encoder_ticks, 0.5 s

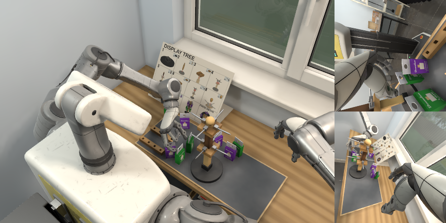R joints 51 77 -47 129 80 -56 13, 568 -243 353, 0 0 -100, 64 77 0, 82, tips 11 2 134, 26 99 135, 7 100 135, -11 43 71. L joints 65 52 -102 77 -35 71 -3, 505 151 133, 3 -64 -76, 100 4 0, 61, tips 12 -12 134, 25 -89 135, 7 -89 135, -11 -44 71. Torso joints 862. Base. Camera -141 -380 1192, 51 47 -72, 63 -77 -5
2624,2929,1508,3511,2958,1415,2201,82,11,2,134,26,99,135,7,100,135,-11,43,71,2790,2635,888,2922,1651,2852,2018,61,12,-12,134,25,-89,135,7,-89,135,-11,-44,71,862,0,0,2048

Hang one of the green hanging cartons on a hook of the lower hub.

2624,2929,1508,3511,2958,1415,2201,82,11,1,134,26,99,135,7,100,135,-11,43,71,2741,2582,884,2838,1647,2850,1972,61,12,-12,134,25,-89,135,7,-89,135,-11,-44,71,862,0,0,2048
